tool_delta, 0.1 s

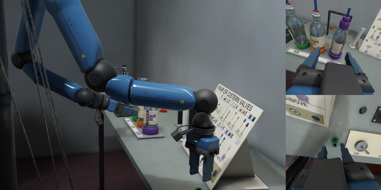R 181 481 1045, 0 100 0, 56 0 -83, 46. L -45 444 1620, 86 34 38, 40 0 -92, 84. Base. Camera 1383, 0 23 97, 100 -2 0

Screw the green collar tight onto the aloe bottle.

R494506515500500498500 L500500500 B500500500
